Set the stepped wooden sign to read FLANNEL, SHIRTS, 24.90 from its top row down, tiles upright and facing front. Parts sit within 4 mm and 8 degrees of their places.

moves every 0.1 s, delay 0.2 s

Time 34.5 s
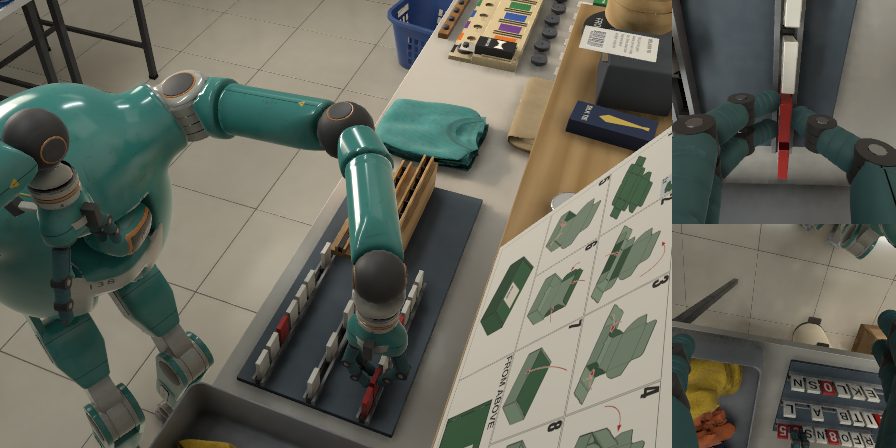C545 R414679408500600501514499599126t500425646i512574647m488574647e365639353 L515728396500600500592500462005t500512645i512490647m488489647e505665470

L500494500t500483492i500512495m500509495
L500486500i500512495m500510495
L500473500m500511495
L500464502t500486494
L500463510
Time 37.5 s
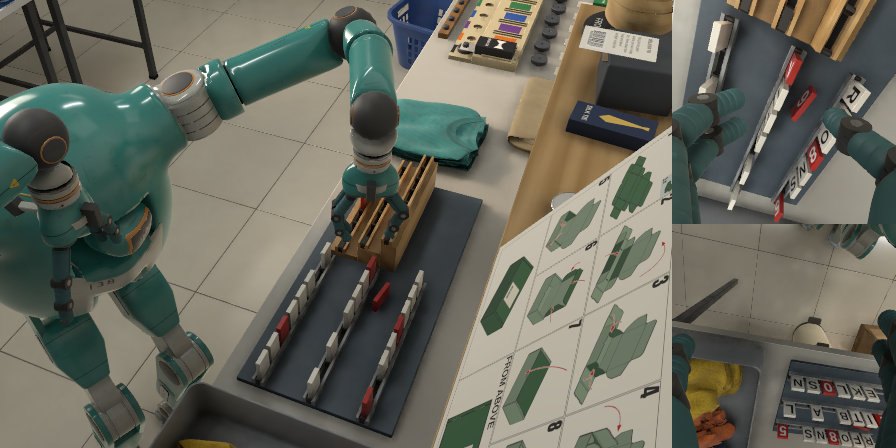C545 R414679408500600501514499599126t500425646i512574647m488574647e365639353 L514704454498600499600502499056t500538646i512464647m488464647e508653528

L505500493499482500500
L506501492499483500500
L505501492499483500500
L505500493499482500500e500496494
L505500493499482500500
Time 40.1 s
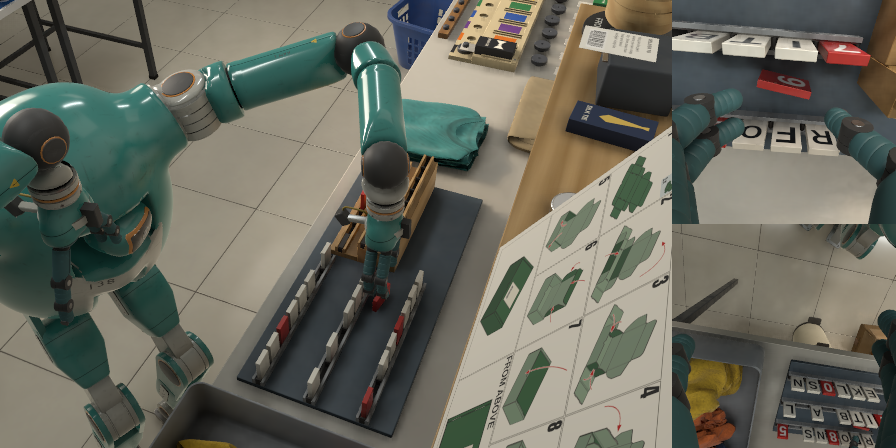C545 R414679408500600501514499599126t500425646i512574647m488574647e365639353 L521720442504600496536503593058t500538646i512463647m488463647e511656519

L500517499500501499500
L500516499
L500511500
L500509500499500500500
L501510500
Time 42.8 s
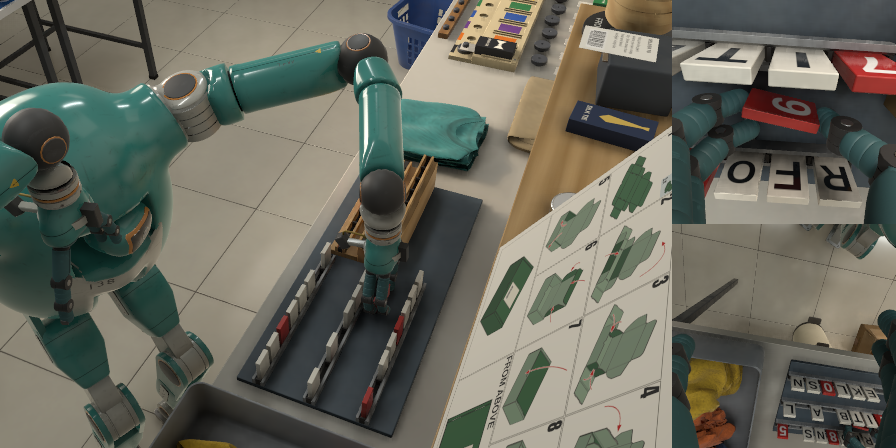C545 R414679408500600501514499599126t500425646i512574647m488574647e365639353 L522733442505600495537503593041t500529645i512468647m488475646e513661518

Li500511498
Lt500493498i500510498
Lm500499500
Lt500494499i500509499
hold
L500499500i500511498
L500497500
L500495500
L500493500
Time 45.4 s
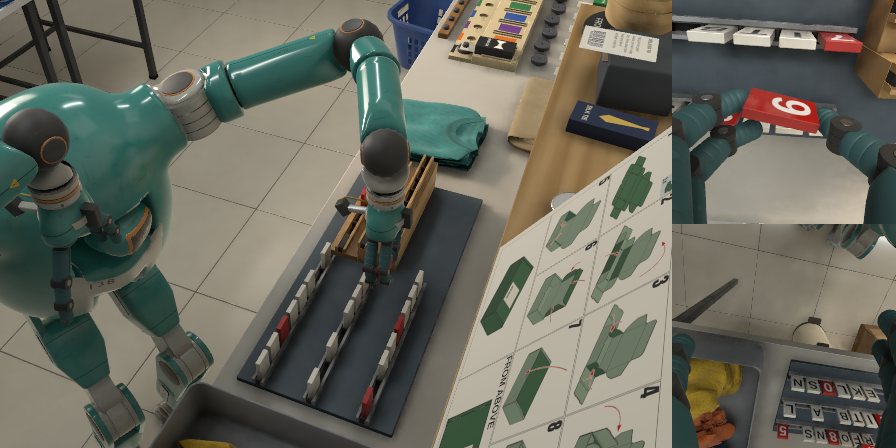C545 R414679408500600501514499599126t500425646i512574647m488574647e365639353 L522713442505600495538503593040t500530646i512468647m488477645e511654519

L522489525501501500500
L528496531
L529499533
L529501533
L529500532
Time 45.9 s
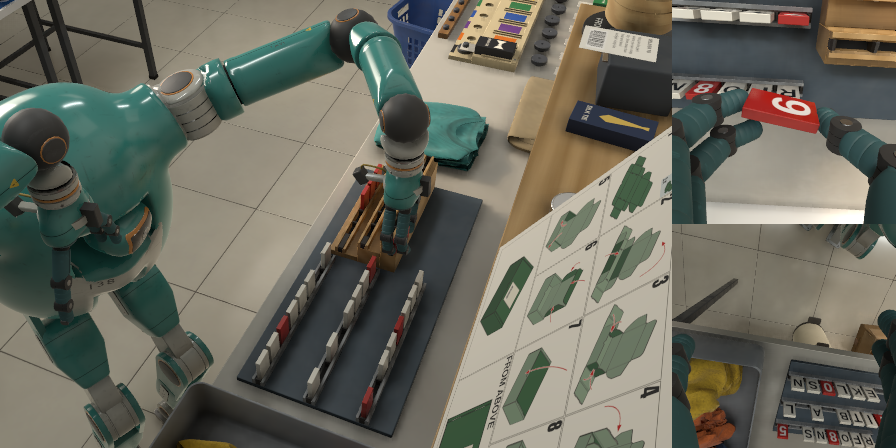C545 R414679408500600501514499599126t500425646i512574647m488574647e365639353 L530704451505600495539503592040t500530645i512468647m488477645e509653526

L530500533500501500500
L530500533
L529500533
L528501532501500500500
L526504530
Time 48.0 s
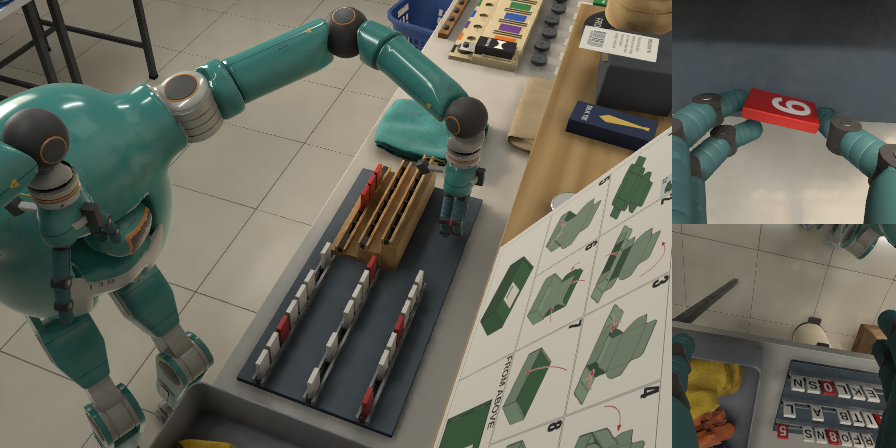C545 R414679408500600501514499599126t500425646i512574647m488574647e365639353 L559729484504600495540503592040t500530645i512468647m488477645e506660541

hold
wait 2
L500500500
L500501500501500500500t500494499i500510498
L500502500
L500502500
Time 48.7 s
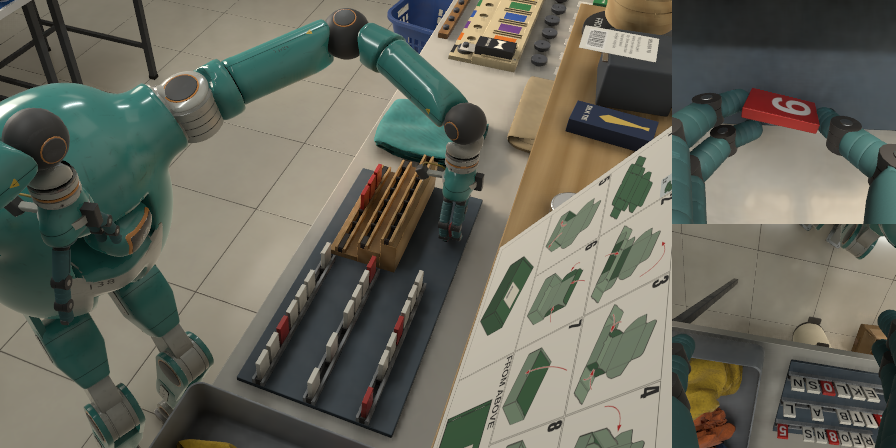C545 R414679408500600501514499599126t500425646i512574647m488574647e365639353 L559731484504600495540503592040t500530645i512468647m488477645e506660541

L500502500
L500502500
L500502500
L500502500
hold
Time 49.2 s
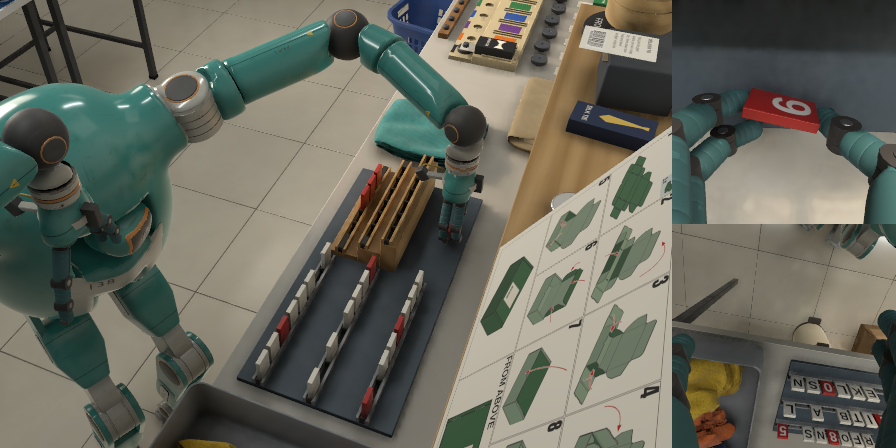C545 R414679408500600501514499599126t500425646i512574647m488574647e365639353 L559732484504600496540502592040t500530646i512468647m488477645e506661540

L499502500
hold
L500502500
hold
hold
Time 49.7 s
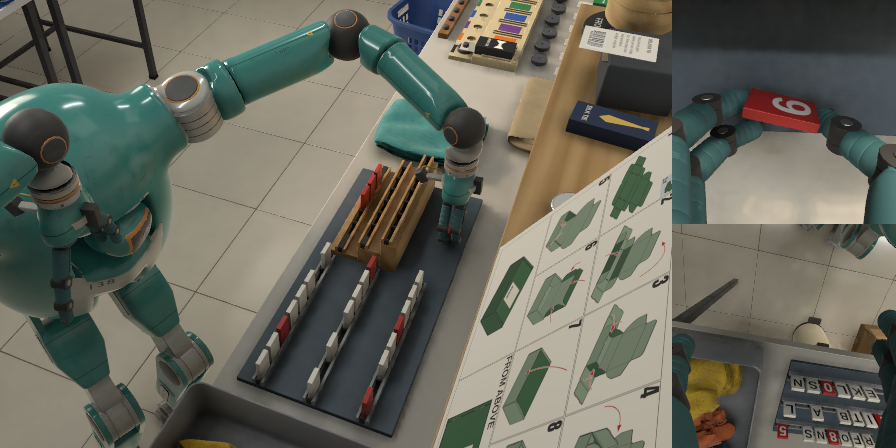C545 R414679408500600501514499599126t500425646i512574647m488574647e365639353 L559733484504600496540502592040t500530646i512468647m488477645e506661540

L500500500
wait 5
Lt500496499i500506499
Lt500499500i500501500
Lt500501500i500499500m500499500
Lt500503500i500498500m500497500
Lt500504500i500497500m500496500
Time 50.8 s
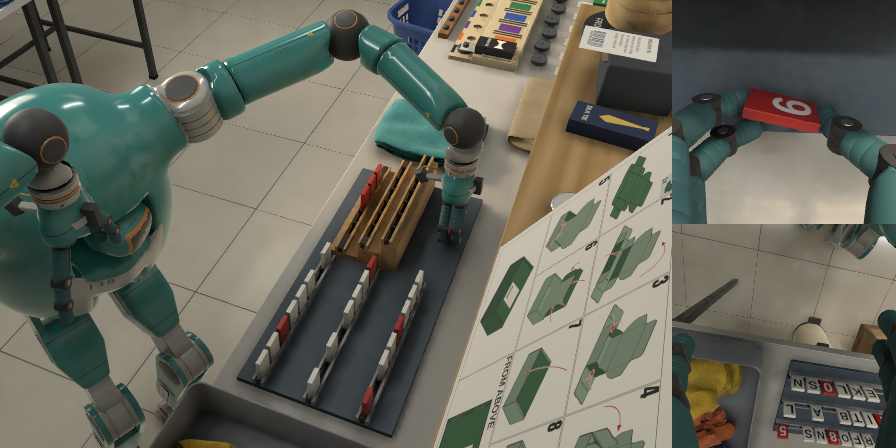C545 R414679408500600501514499599126t500425646i512574647m488574647e365639353 L559733484504600496540502592041t500531646i512467647m488477645e506661540

Lt500506500i500494500m500490501
Lt500508500i500493500m500487501
Li500496500m500489501
hold
Lm500497500
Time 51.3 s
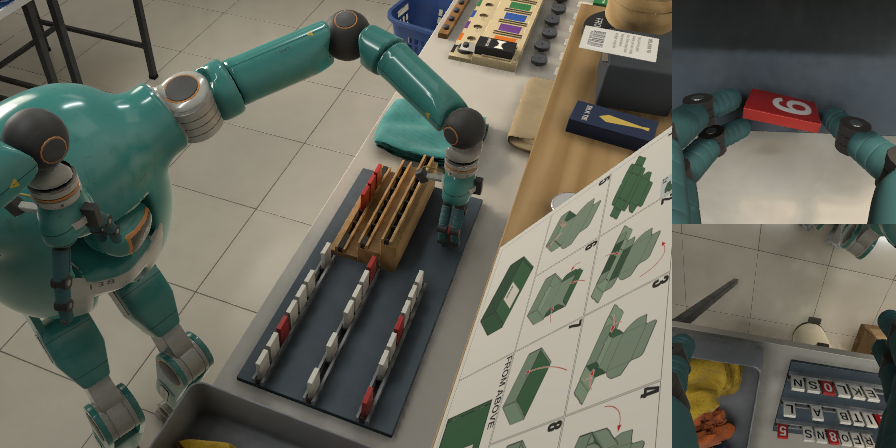C545 R414679408500600501514499599126t500425646i512574647m488574647e365639353 L559733484504600496540502592058t500538646i512461647m488466646e506661540

Lm500498500
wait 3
L500494501
L500487501
L499477501
L499470501
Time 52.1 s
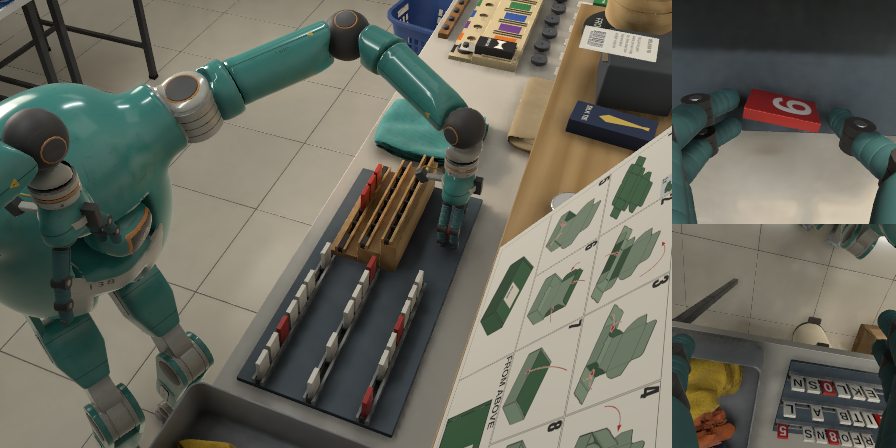C545 R414679408500600501514499599126t500425646i512574647m488574647e365639353 L559733484504600496540502592063t500541646i512461647m488461646e506661540

L499473501
L499482501
L500492500
L500498500
hold
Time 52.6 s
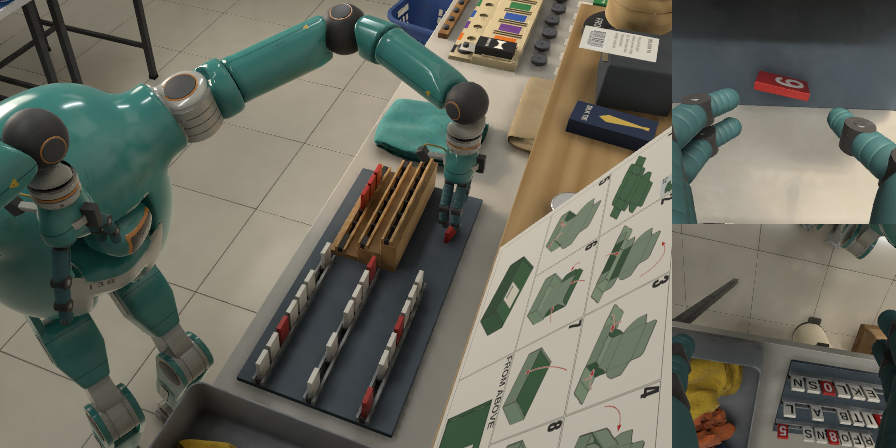C545 R414679408500600501514499599126t500425646i512574647m488574647e365639353 L558720485504600496540502592063t500541646i512461647m488461646e505658542

hold
L500493500t500496500i500504500m500504500
L500487500499501500500t500488500i500512500m500512500
L500488500498507498500t500488500i500512500m500512500
L500492500498513495500t500488500i500512500m500512500
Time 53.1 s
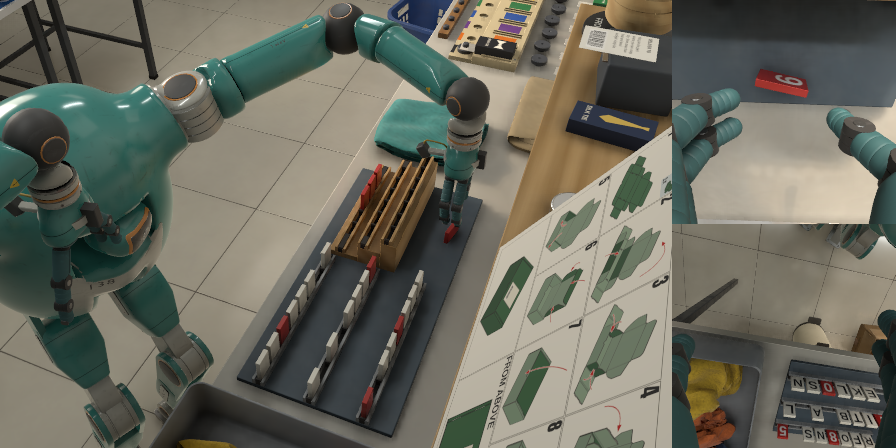C545 R414679408500600501514499599126t500425646i512574647m488574647e365639353 L558718485504600495540502591059t500539646i512462647m488463646e505658542

L500494501497516494500t500487500i500513500m500512500
L500494501496517494500t500497499i500502499m500502500
L500495501496517495500t500493498i500505499m500505499
L499495501495517495500t500499500i500501500m500501500
L500494501495516495500t500495500i500504500m500503500
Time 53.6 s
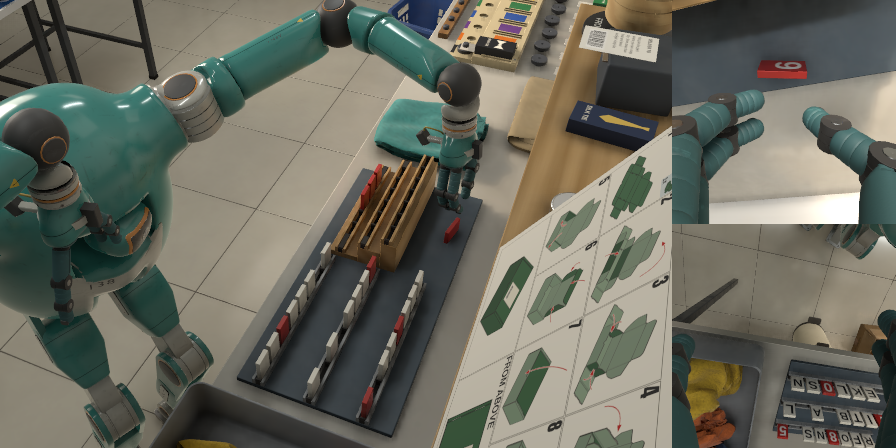C545 R414679408500600501514499599126t500425646i512574647m488574647e365639353 L558713485511599488562503578028t500523645i512477646m488477647e502657547

L500494501495516495500t500494499i500505499m500504499
L500495501494517496500t500499500i500501500m500501500
L500495501494517497500t500497499i500503499m500503499
L501494501494517497500t500502501i500500501m500501501
L501494501494517497500t500499500i500501500m500501500
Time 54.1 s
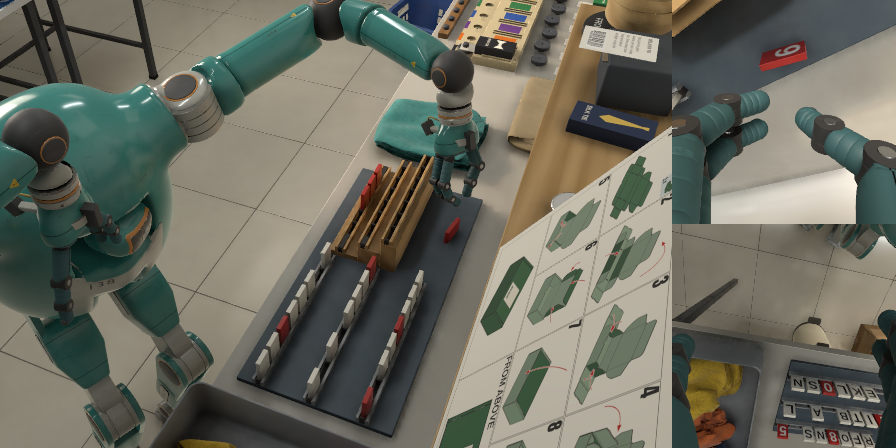C545 R414679408500600501514499599126t500425646i512574647m488574647e365639353 L558710485514596474584503555019t500517645i512482646m488481646e498657553

L500495502494516497500t500502501i500500501m500500501
L500495502493516497500
L502496503493517498500
L503498504494517499500
L503499504494517499500
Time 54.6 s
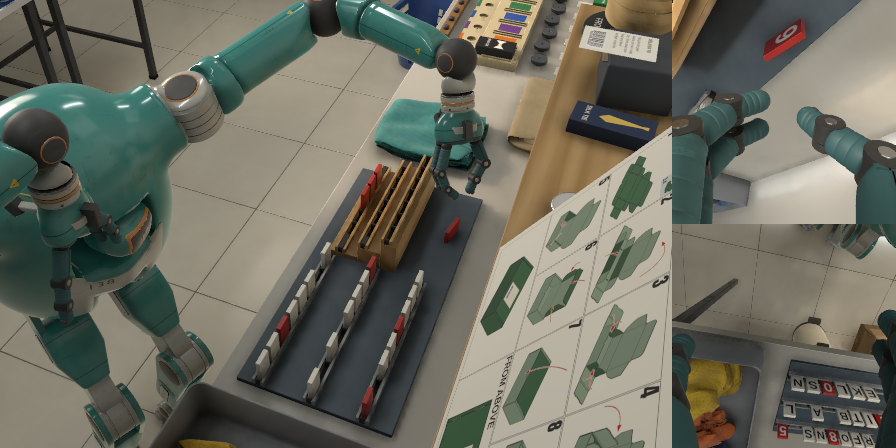C545 R414679408500600501514499599126t500425646i512574647m488574647e365639353 L558707485509591459596503526019t500518645i512482647m488482647e495657556

L503499504493517499500
L503499504493517500500
L503499504493517501500
L503499504494517501500
L504499504494516501500
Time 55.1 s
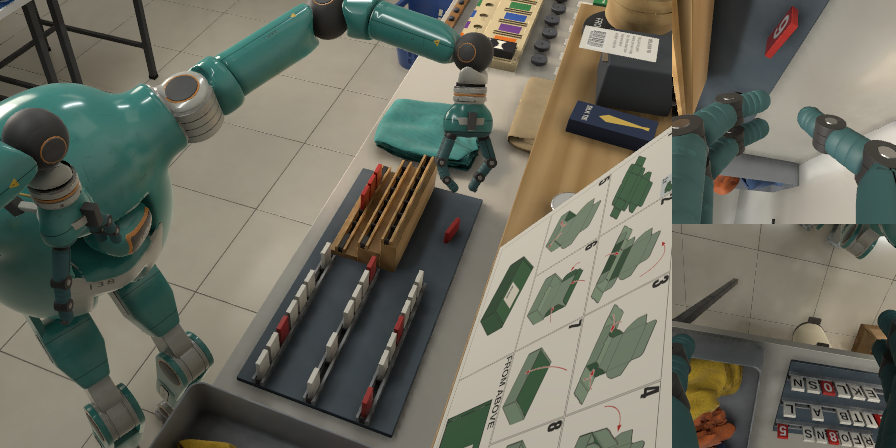C545 R414679408500600501514499599126t500425646i512574647m488574647e365639353 L560706487495585447600503495019t500519646i512482647m488482647e497658554

L503499504493516501500
L503499504493517502500
L503498504494517502500e517505473
L504498503494517503500e517506466
L504497502495516503500
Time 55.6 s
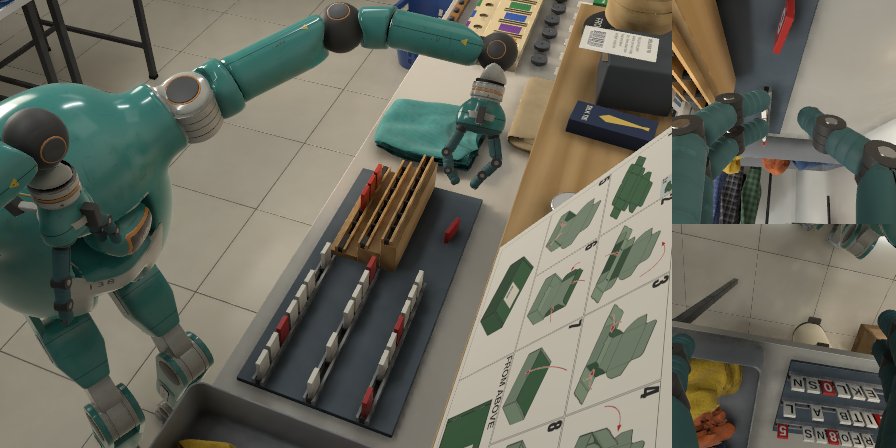C545 R414679408500600501514499599126t500425646i512574647m488574647e365639353 L561705489475577441593503464019t500519646i512482647m488482647e503660546

L504499503495515503500
L504508506497510502500
L506520509499504501500
L505530509500501500500
L502538504
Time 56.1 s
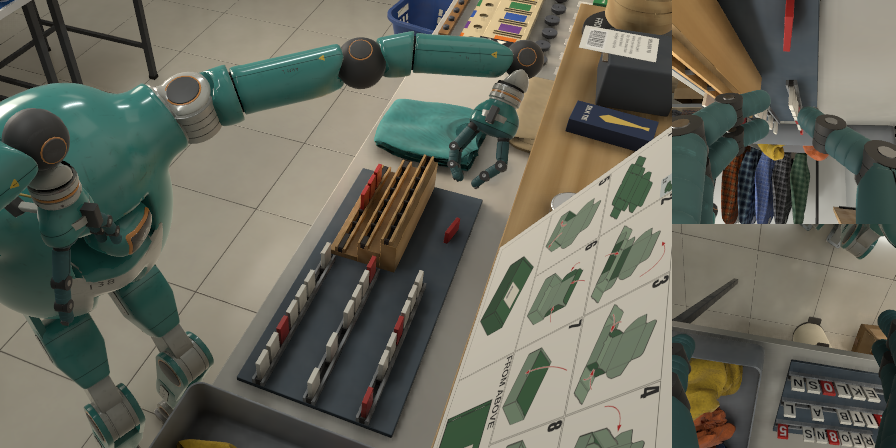C545 R414679408500600501514499599126t500425646i512574647m488574647e365639353 L563707491458570443582503443019t500519646i512482647m488482647e512667526

L501534502
L501524501
L501513500
hold
hold
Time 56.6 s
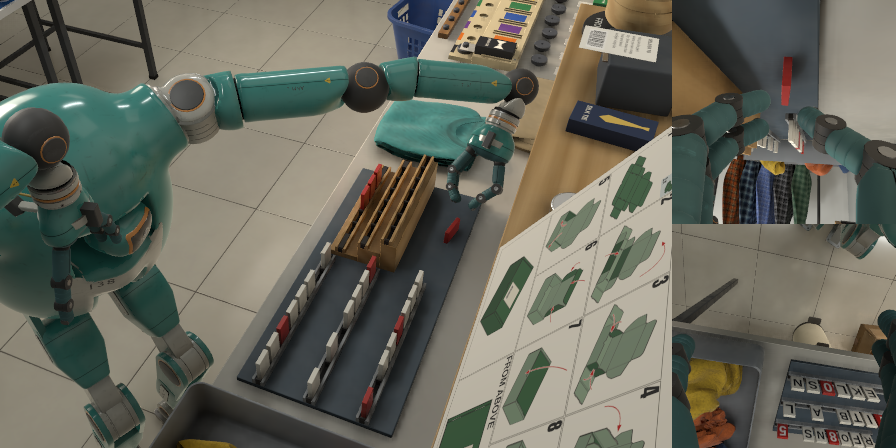C545 R414679408500600501514499599126t500425646i512574647m488574647e365639353 L564723493457570443582502442019t500519646i512482647m488482647e514678522

L498505497500501500500
L496510493
L495512492501501500500
L495511493501501500500
L495510493
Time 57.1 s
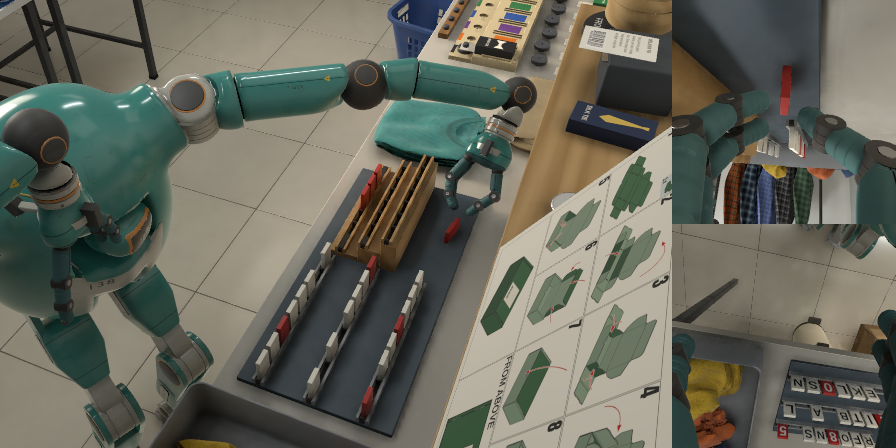C545 R414679408500600501514499599126t500425646i512574647m488574647e365639353 L563726491457570443581503441019t500519646i512482647m488482647e514678524

L496508494
L496506495
L497505496
L497504497
L498504498
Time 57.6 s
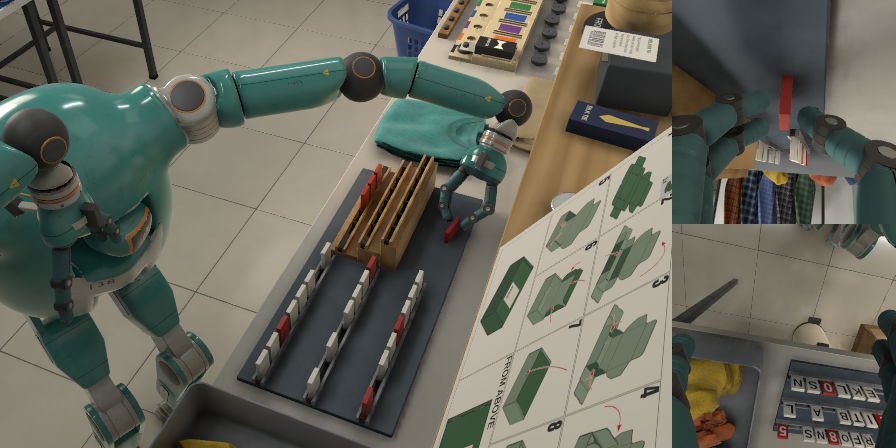C545 R414679408500600501514499599126t500425646i512574647m488574647e365639353 L560730488456570444581503441019t500519646i512482647m488482647e513676528

L498503498
L499502498
L499501499
hold
hold
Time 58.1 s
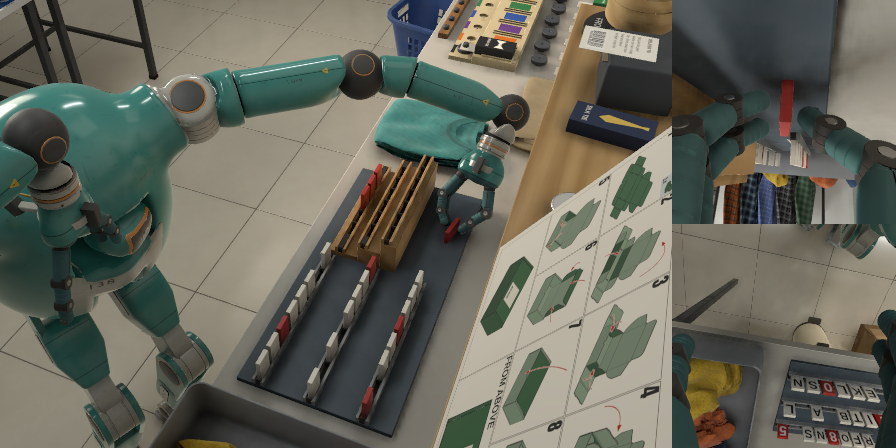C545 R414679408500600501514499599126t500425646i512574647m488574647e365639353 L559732487456570444581503441019t500519646i512482647m488482647e512676530

hold
Lt500495500i500506500m500506500
hold
Lt500495500i500506500m500506500
Lt500495500i500506500m500506500
Lt500495500i500506500m500506500
Lt500495500i500506500m500506500
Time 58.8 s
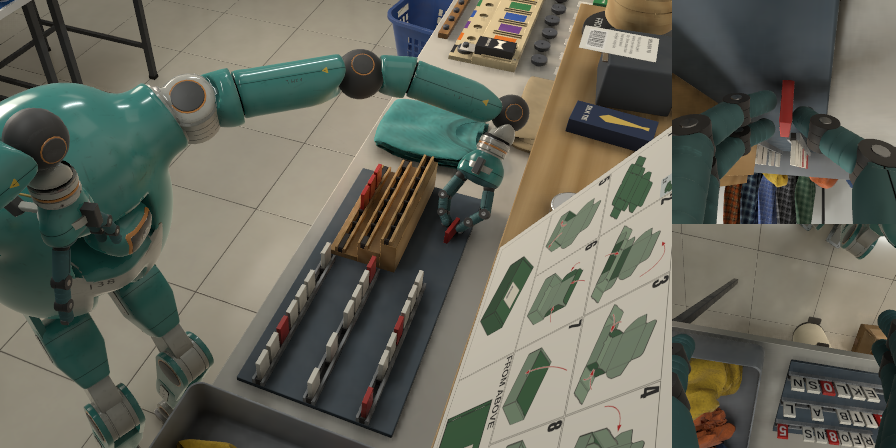C545 R414679408500600501514499599126t500425646i512574647m488574647e365639353 L559732487456570444581503441010t500514646i512488647m488487647e512675530

Lt500497499i500503499m500502499
Lt500494497i500505497m500504497
Lt500491495i500507496m500506496
Lm500507497
Lt500491496
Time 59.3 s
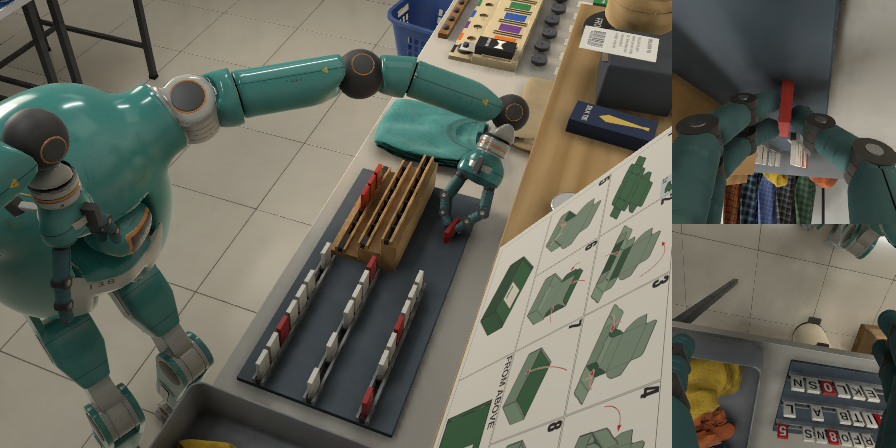C545 R414679408500600501514499599126t500425646i512574647m488574647e365639353 L559732487456570444581503441004t500512646i512491647m488490647e512675530

hold
hold
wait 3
L500499500
L500496500
L500493500
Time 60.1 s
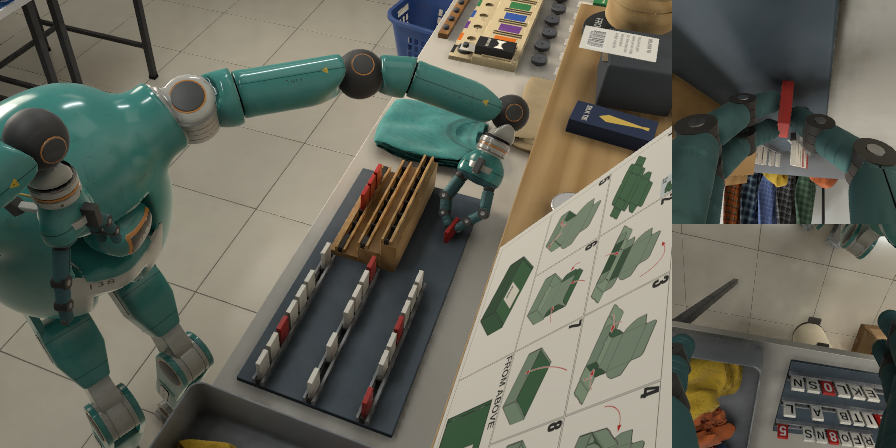C545 R414679408500600501514499599126t500425646i512574647m488574647e365639353 L559732487456570444581503441003t500511645i512491647m488490647e512675530

L500491500
L500487500
L500482500
L500478500
L500475500
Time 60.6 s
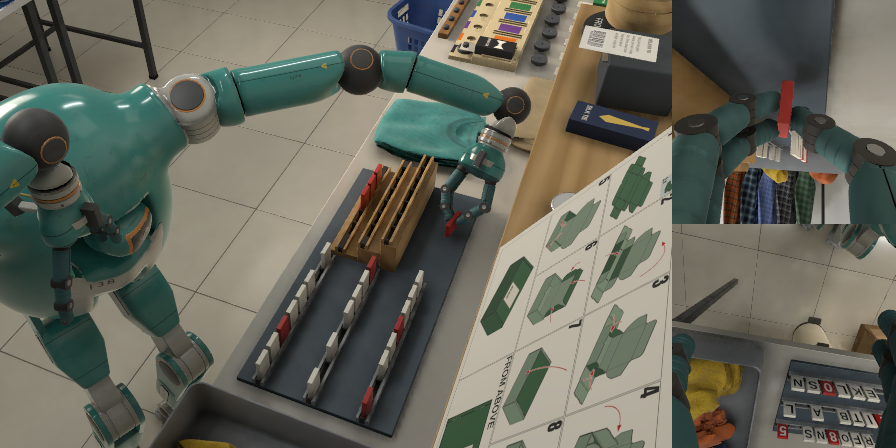C545 R414679408500600501514499599126t500425646i512574647m488574647e365639353 L559727487456571444581503441003t500511645i512491647m488490647e512674531

L500475500
Re500500500 L500479500e499489498
L500488499
L500495499
L500500500
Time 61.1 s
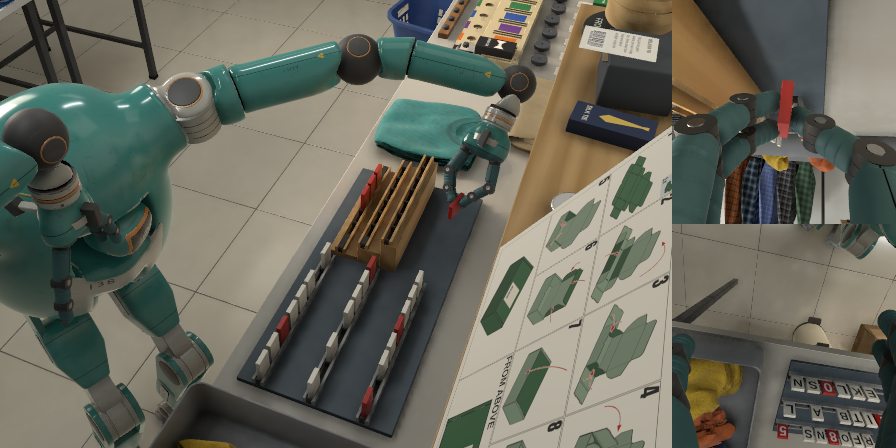C545 R414679408500600501514499599126t500425646i512574647m488574647e365639353 L559715487456571444580503441003t500511645i512491647m488490647e511668531

hold
L500500500
L500495500
L500490500501500499500
L500489500506499496500
L500492500511498492500
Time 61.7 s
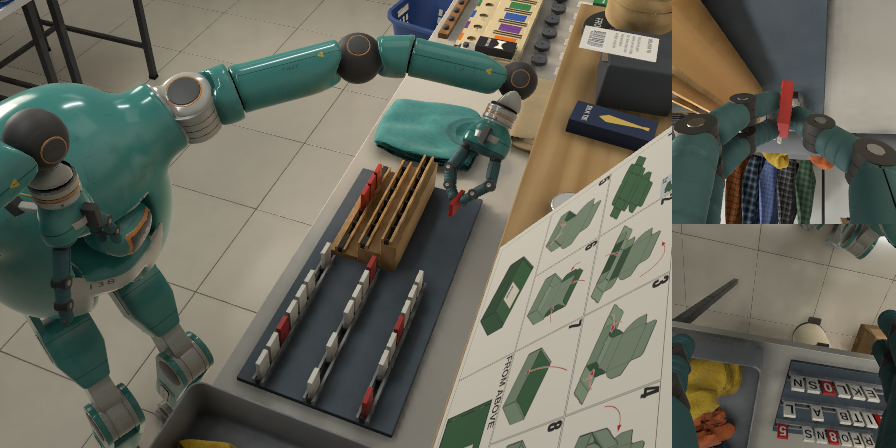C545 R414679408500600501514499599126t500425646i512574647m488574647e365639353 L559713487456571444580503441003t500511645i512491647m488490647e511667531

L499493501514497490500
L499494501515497490500
L500494500514497490500
L500494499514497490500
L500494500515498491500
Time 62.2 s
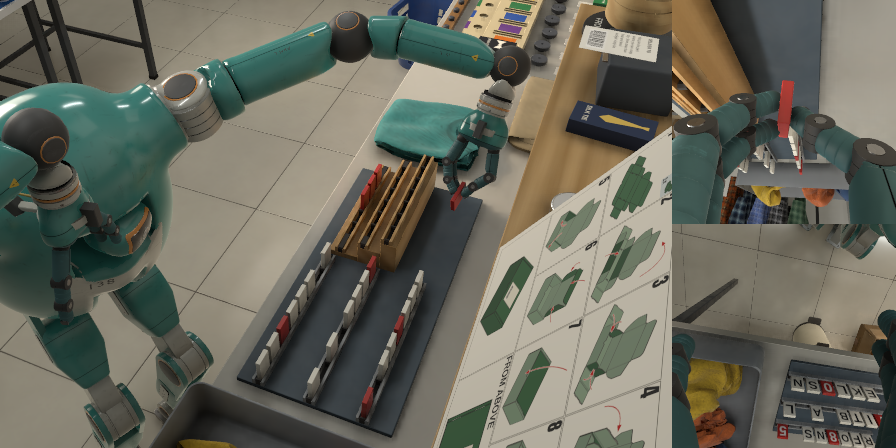C545 R414679408500600501514499599126t500425646i512574647m488574647e365639353 L559710487470587461583504445003t500511645i512491647m488490647e507660537

L500494500515498491500
L500494499515497491500
L499494499515497491500
L499494499515497492500
L500495500516497492500
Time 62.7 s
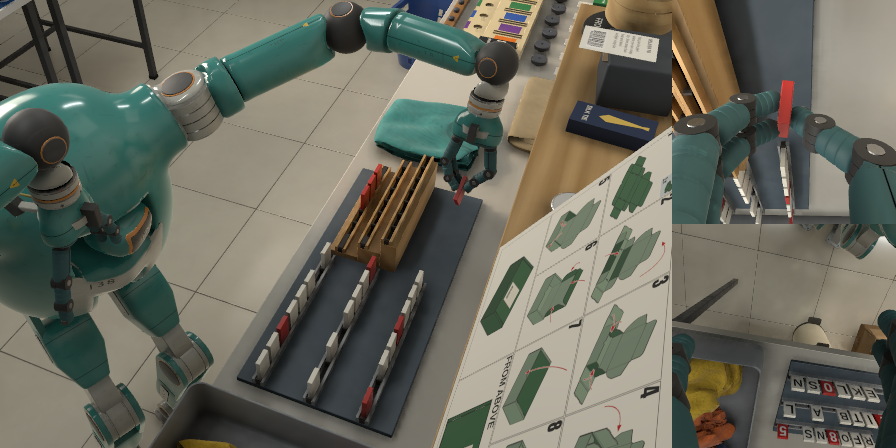C545 R414679408500600501514499599126t500425646i512574647m488574647e365639353 L560707488488598486587504450003t500511645i512491647m488490647e505656539

L500497500516498492500
L500499501516498492500
L501499503516497492500
L501500503516497492500e502494488
L501500503516497492500
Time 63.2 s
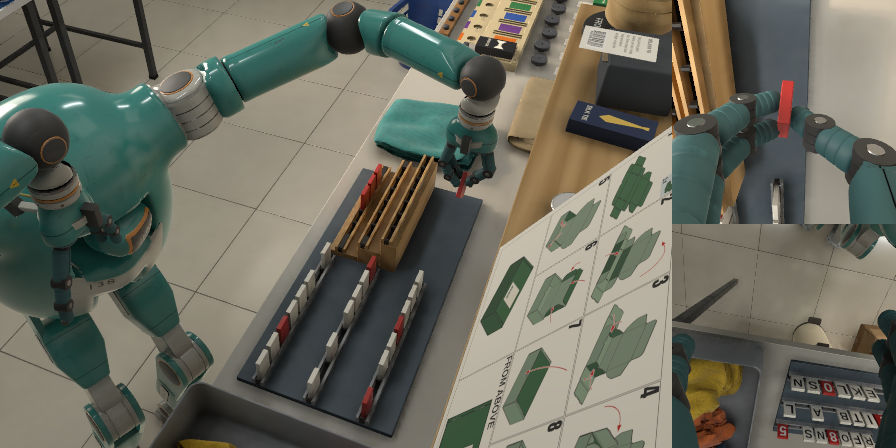C545 R414679408500600501514499599126t500425646i512574647m488574647e365639353 L560705489503599515590504456003t500511645i512491647m488490647e506654535

L501500502516498492500
L501501503516498493500
L501501503516497493500
L502500503516497493500
L502500503516497493500
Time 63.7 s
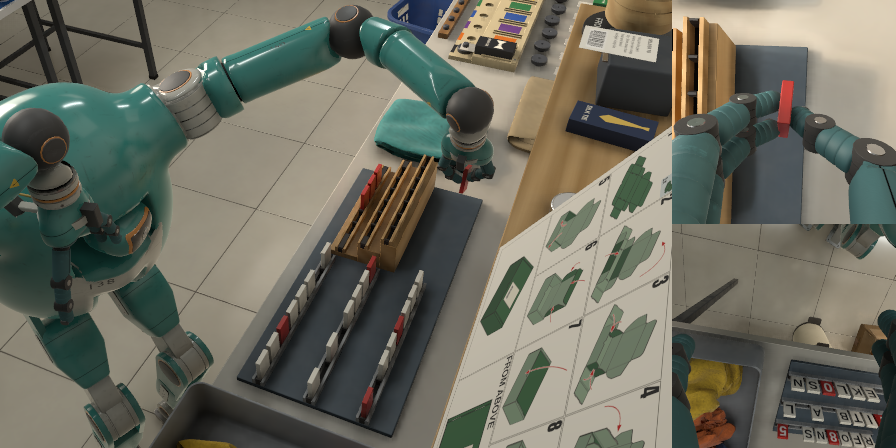C545 R414679408500600501514499599126t500425646i512574647m488574647e365639353 L561705491515589544592504461003t500511645i512491647m488490647e508652527

L501501503516497493500
L501504503515498493500e502498482
L502515505510499496500e501498487
L502527505
L501535504
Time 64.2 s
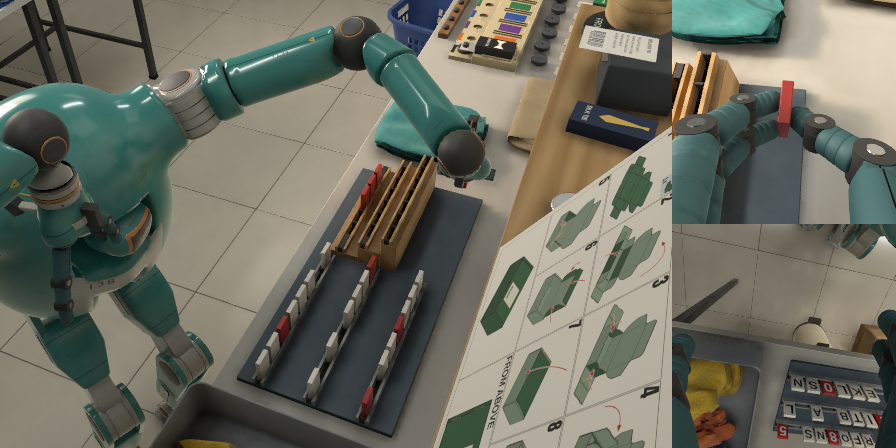C545 R414679408500600501514499599126t500425646i512574647m488574647e365639353 L562706494522570567594502467003t500511645i512491647m488490647e510652518

L501535502
L500527500
L500517499
L500508499
hold
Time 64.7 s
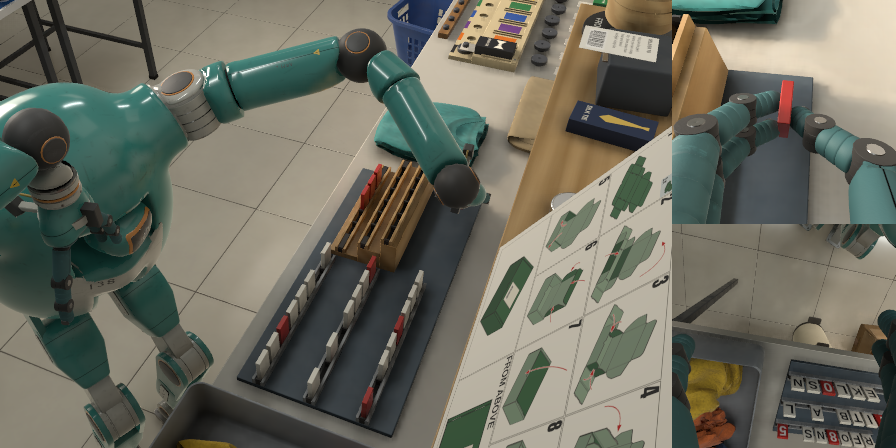C545 R414679408500600501514499599126t500425646i512574647m488574647e365639353 L562722495522569569594503467003t500511645i512491647m488490647e512657515

hold
hold
L500504500
L500508500
L499509500501500499500
L499508500
